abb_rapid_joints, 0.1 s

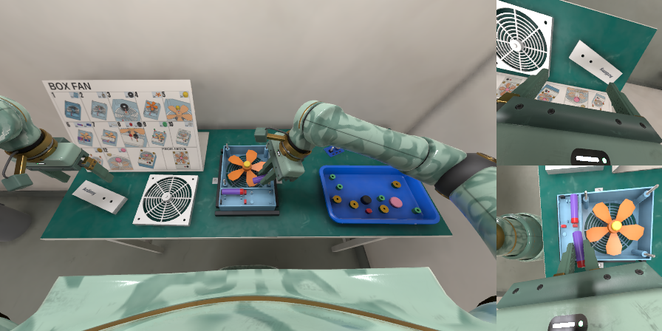R joints 63 37 -69 119 102 -92 2, 387 -51 129, -7 44 -90, 99 16 0, 17. L joints 45 84 -46 116 112 -100 60, 387 430 142, 0 0 -100, 2 100 0, 110. Torso joints 293. Base. Camera 153 -2 563, 53 -1 -85, -2 -100 0
T_ROB_R: MoveAbsJ [63.1,37.4,-69.2,119.2,102.1,-91.8,1.9], vmax, fine, tool0;
T_ROB_R: g_MoveTo 16.7;
T_ROB_L: MoveAbsJ [45.1,83.7,-46.0,115.5,112.3,-100.4,59.9], vmax, fine, tool0;
T_ROB_L: g_MoveTo 110.0;
Set_torso [292.6];
Set_base [0.0,0.0,0.0];

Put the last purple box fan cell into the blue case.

T_ROB_R: MoveAbsJ [54.1,32.8,-66.7,123.1,89.5,-83.2,8.6], vmax, fine, tool0;
T_ROB_R: g_MoveTo 0.0;
T_ROB_L: MoveAbsJ [45.0,83.6,-46.0,115.5,112.2,-100.3,59.9], vmax, fine, tool0;
